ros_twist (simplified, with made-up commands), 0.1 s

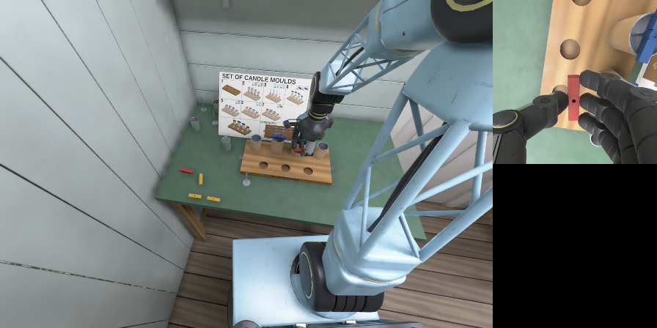R 515 -49 133, 4 1 -100, 100 -4 4, 12, tips 0 -20 175, 30 13 178, 0 15 178, -30 16 178. Base. Camera 12 200 745, 58 -3 -82, -5 -100 0

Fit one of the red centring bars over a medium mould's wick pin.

twist: {linear: {x: 0.121, y: -0.242, z: 0.019}, angular: {x: -0.03, y: 0.04, z: -0.39}}
gripper: {position: 0.000}
thumb: {thumb_x: 0.000, thumb_y: 0.000, thumb_z: 0.000}
index: {index_x: 0.000, index_y: 0.000, index_z: 0.000}
middle: {middle_x: 0.000, middle_y: 0.000, middle_z: 0.000}
ring: {ring_x: 0.000, ring_y: 0.000, ring_z: 0.000}
cmd_vel: {linear: {x: 0.000, y: 0.000}, angular: {z: 0.00}}
